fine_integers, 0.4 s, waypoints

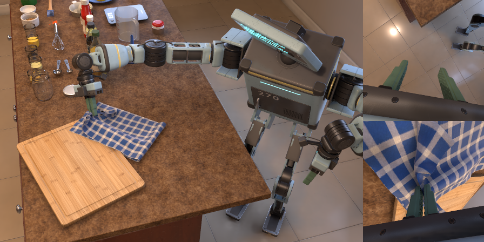R 571 -638 52, 37 42 -83, -8 90 42, 5. L 539 232 141, 0 -20 -98, -100 1 -1, 60. Camera 1617 272 1273, -66 -32 -68, -47 88 3
57066,-63752,5211,141,26844,6197,508,53913,23164,14077,21057,-21255,2239,5995

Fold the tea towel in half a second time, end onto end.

57096,-63684,4800,581,27084,5163,0,53904,23177,14077,21059,-21253,2239,5940
